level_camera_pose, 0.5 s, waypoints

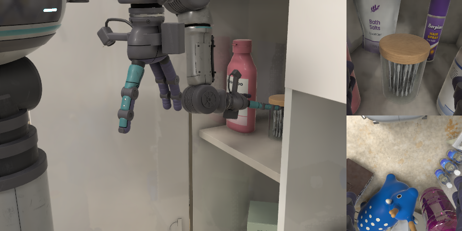R -28 125 446, 0 100 0, 50 0 87, 83, tips 0 -50 96, 8 49 97, -8 49 97. L 197 241 915, 85 19 49, 50 0 -87, 83, tips 0 50 96, 8 -49 97, -8 -49 97. Camera 338, -1 28 96, 100 2 0
R493531361500600500550500587083t500500500i500500500m500500500 L549560479585519549550500413083t500500500i500500500m500500500

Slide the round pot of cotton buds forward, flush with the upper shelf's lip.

L562568487583527549551500414083
